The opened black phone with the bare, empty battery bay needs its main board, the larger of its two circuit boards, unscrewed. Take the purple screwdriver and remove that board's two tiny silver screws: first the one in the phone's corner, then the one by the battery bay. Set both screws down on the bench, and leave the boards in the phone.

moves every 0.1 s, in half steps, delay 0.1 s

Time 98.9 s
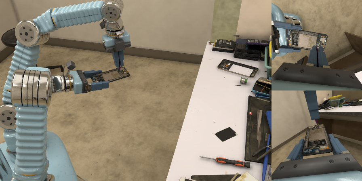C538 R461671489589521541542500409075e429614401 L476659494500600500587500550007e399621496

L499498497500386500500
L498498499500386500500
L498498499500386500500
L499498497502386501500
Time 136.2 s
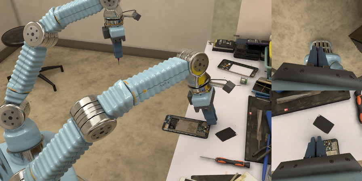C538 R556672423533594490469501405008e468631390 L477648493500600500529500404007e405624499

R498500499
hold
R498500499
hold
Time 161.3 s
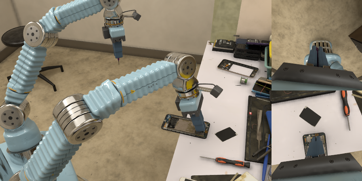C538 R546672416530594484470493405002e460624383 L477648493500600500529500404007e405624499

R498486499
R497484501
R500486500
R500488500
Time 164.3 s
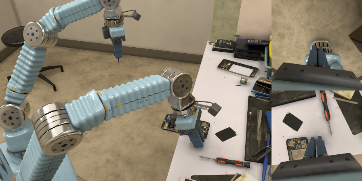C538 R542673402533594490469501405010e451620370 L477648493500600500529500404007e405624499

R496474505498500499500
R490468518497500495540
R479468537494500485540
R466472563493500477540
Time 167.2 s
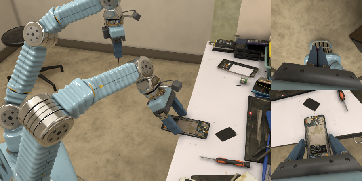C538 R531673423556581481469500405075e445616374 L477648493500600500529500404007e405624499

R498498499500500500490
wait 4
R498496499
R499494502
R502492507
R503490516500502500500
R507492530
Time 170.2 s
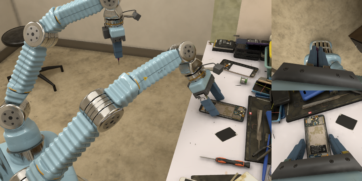C538 R564672441554581477460500408074e471638405 L477648493500600500529500404007e405624499

hold
R498498499
hold
R498500499
R498500499
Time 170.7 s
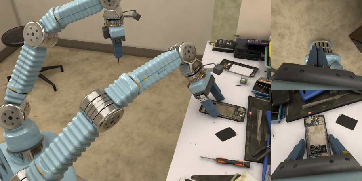C538 R564673441554581476460500408074e471638405 L477648493500600500529500404007e405624499

R498500499
R498496499
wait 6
R498496499500500500520 L499496496
L503492491496498494500
R497494501 L507488479491496489500
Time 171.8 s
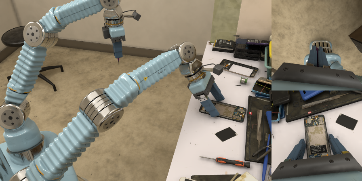C538 R564673441554581476460500408078e471638405 L477648493500600500529500404007e405624499

R493486502 L514480465488492479500
R487476502502500501500 L521474450482490473500
R474466502509504499500 L527466437476488465500
R461460504518508497460 L532460429471486461500
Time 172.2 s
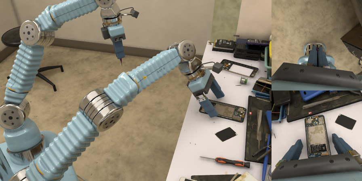C538 R563671442554581477460500408094e470638405 L480645486513599492533488406007e401622499

R441456506533514496460 L533454420468484458500
R425456504546520496460 L535456421466484457500
R406458502562528498460 L535458421465486459500
R392462502574532499465 L536462423466488461500
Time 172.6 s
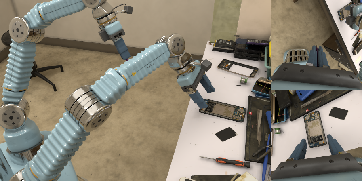C538 R553663443554583489452520414059e462627395 L487638471541588475535460415007e391619500

R386466500578534505500 L540476431473490468500
R390468501577534511500 L544494439479492474500
R403470501569530515500 L551516448485496482500
R420474501557522513500 L551530456491498489500
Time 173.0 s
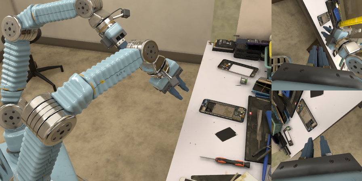C538 R531656443553582521435555449024e444616373 L496633457562570464529438427007e387617499

R445480501540516511500 L547538467496498494500
R466486501525510508500 L538534475
R483492501511504504500 L527526484
L516516491
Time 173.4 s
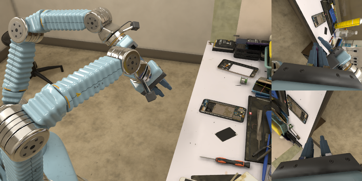C538 R518652443551577539425562476024e433614362 L506640450566565462527433430007e394619499

L506506496
hold
hold
hold
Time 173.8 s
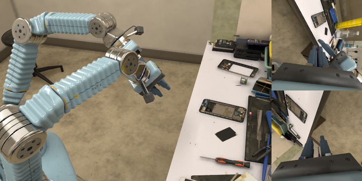C538 R518652442551576540425562477024e432614361 L508643449566565462526433430007e396620498

hold
hold
L499496504
hold
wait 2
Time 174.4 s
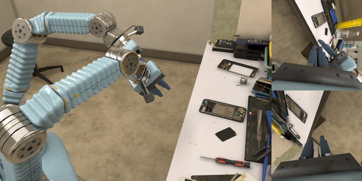C538 R518652443551577540425562477024e433614361 L508643449566565462527433430007e396620498

L501500498
L503502497
L506506494
L511508493
L513510492
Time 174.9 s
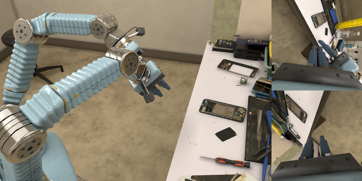C538 R518652443551577540425562477024e433614361 L510644448566565462527433430007e397620498

L513510492
L509508492
L506504496500500500500
hold
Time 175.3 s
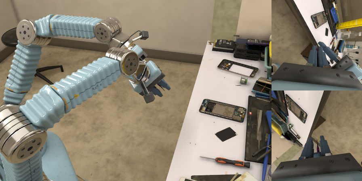C538 R518652443551577540425562477024e433614361 L512647447566565462527433430007e400621497

hold
L498496499
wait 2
R497498501500500500476
hold
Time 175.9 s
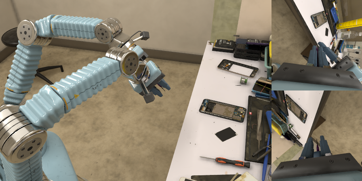C538 R518652443551577540425562477024e433614361 L513647447565566462527433430007e401622497

hold
R498496499
hold
hold
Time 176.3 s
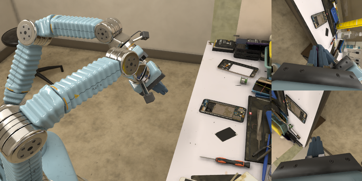C538 R518652442551577540425562477001e433614362 L513647447565566463527433430007e400622497

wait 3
L498498499500502500517
L497496501
L495492503
L484480503498500499500
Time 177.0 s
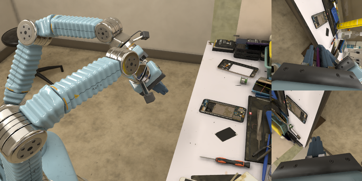C538 R518652442551577540425562477001e433614361 L512647448565566462527434430023e400622498

L473472510
L461460521
L453450528
L447444533
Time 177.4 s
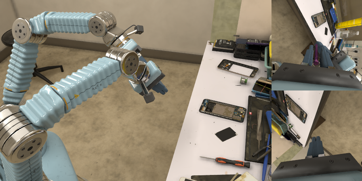C538 R518652443551577540425562477001e433614362 L507641450565566462527433430024e396620498

R498496499502502501500 L443444532
R501498498505506504500 L444448530
R505498497511514510500 L442452527
R514500496523530520500 L446460522
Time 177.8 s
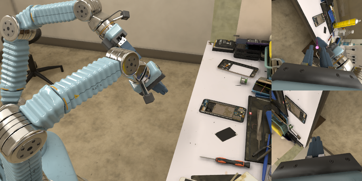C538 R518652442550577540423561481001e433614361 L495630456565565462526433430024e385617500

R522500492535544528500 L452468518
R527502490544556538500 L464480513
R531502489549564544500 L477486507
R533504490549568548500 L489492503
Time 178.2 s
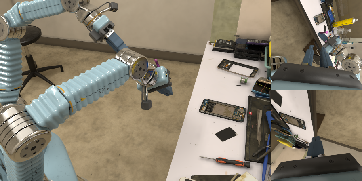C538 R523653441546577544411541522001e435614363 L487625460565565462526433430024e376615499

R533504490551570551500
R532504487550570553500 L498496499
R532502487548570552500
R532502487546570553500
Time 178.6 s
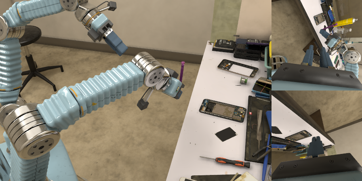C538 R530655439541577549429493570001e439615365 L486625460565566462527433430024e375615499

R533504490543570554500
R533504490542568556500
R531502489542568556500
R532502487540570558500
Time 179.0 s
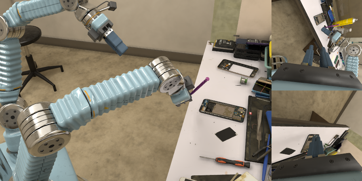C538 R537656437535577553481450585001e445617368 L486625460565566462527433430024e375615499

R532502487539570559500
R533504490539570561500
R534504488537568561500
R534502488534568562500
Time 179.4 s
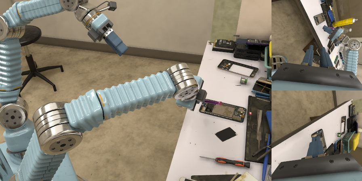C538 R544657434529576558545436562001e452620371 L486625460565566462527433430024e375615499

R534502488533568564500
R531502489532566563500
R531504489530564563500
R531508489527560559500
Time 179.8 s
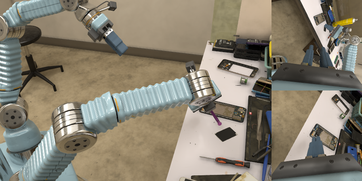C538 R551659432523575562590459516001e460624375 L486625460565566462527433430024e375615499

R535512489522556554500
R543518485517544544500
R550524483513532532500
R547530484509518518500
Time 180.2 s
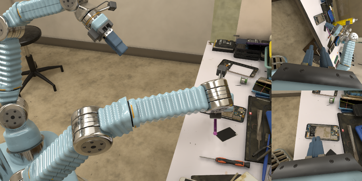C538 R560662429519574565597494478001e469631378 L486625460565566462527433430024e375615499

R538532487504506508500
R522530492
R509524497
R500514500
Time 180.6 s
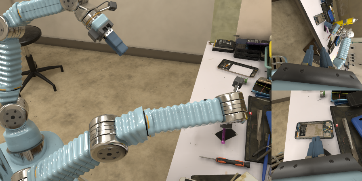C538 R567669427518573566596501473001e477640380 L486625460565566462527433430024e375615499

R498510499
hold
hold
hold
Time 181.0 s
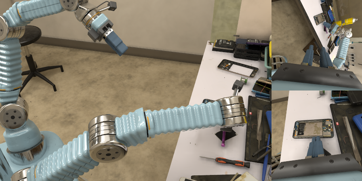C538 R567671427518573566596500473001e477640380 L486625460565566462527433430024e375615499

R497498501
R497500501
R497502501
R498504499
R498504499
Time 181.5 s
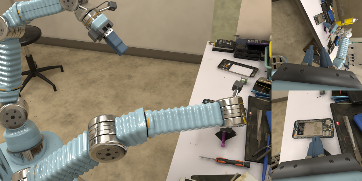C538 R567672427518573566596500473001e477639379 L486625460565566462527433430024e375615499

R498504499
R498496499
hold
hold
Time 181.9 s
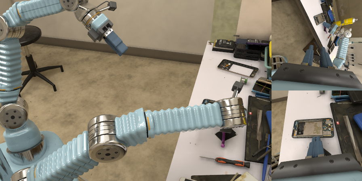C538 R567673427518573566596500473001e477639379 L486625460565566462527433430024e375615499

R497496501
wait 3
R497496501500500500513
hold
hold
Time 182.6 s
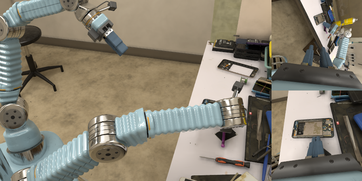C538 R567673427518573566596500473007e477639379 L486625460565566462527433430024e375615499

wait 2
R498496499
R498494499
R497486497
R495478496
R491468495
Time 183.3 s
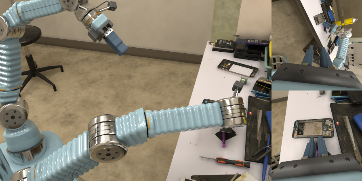C538 R567672427518573566596500473014e477639379 L486625460565566462527433430024e375615499

R487460496500500500540
R471450499500500500540
R454444504500500500540
R433438511500500500529
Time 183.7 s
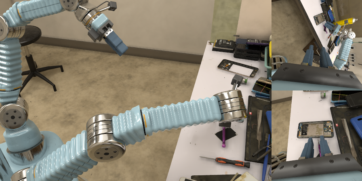C538 R564665426518573566596500473030e475637379 L486625460565566462527433430024e375615499

R421436516
R418438517
R426448513
R446462509500500500500
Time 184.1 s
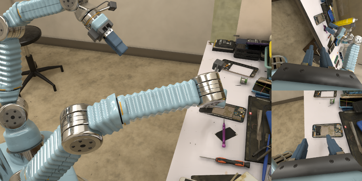C538 R550653429518573566596500473059e461625375 L486625460565566462527433430024e375615499

R464474507
R484486505
hold
hold
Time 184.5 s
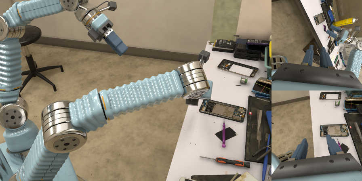C538 R542647430519573566596500473059e454621373 L486625460565566462527433430024e375615499

hold
hold
hold
hold
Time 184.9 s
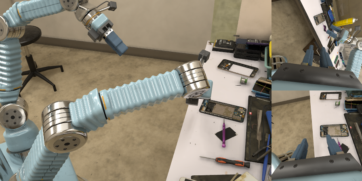C538 R542647430518573566596500473059e455621373 L486625460565566462527433430024e375615499

hold
hold
hold
hold
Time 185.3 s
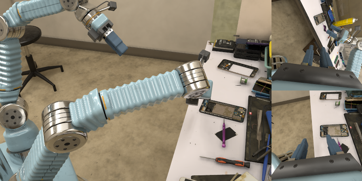C538 R542647430518573566596500473059e455621373 L486625460565566462527433430024e375615499

done
